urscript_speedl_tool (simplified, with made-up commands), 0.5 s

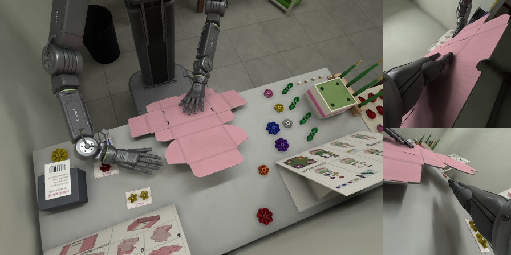R -123 798 178, 43 90 -6, 89 -43 -13, 23, tips 47 87 62, 23 120 82, 4 126 89, -15 122 82, -33 101 74. L 63 843 420, -3 74 -67, 26 65 71, 39, tips 58 -76 70, 29 -123 77, 5 -132 82, -19 -125 77, -42 -104 68. Base. Camera 1584, 7 93 37, 100 -7 0

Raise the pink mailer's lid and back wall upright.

right: speedl(in_tool([0.045, 0.178, 0.095, -0.05, 0.06, -0.10]), a=5)
right: rq_move(181)
right: set_thumb([0.000, 0.000, 0.000])
right: set_index([0.000, 0.000, 0.000])
right: set_middle([0.000, 0.000, 0.000])
right: set_ring([0.000, 0.000, 0.000])
right: set_little([0.000, 0.000, 0.000])
left: speedl(in_tool([0.002, 0.001, 0.001, 0.01, 0.00, 0.00]), a=5)
left: rq_move(115)
left: set_thumb([-0.004, 0.002, 0.007])
left: set_index([0.000, 0.000, 0.000])
left: set_middle([0.000, 0.000, 0.000])
left: set_ring([0.001, 0.003, 0.004])
left: set_little([0.000, 0.002, 0.001])
set_base([0.000, 0.000, 0.000])
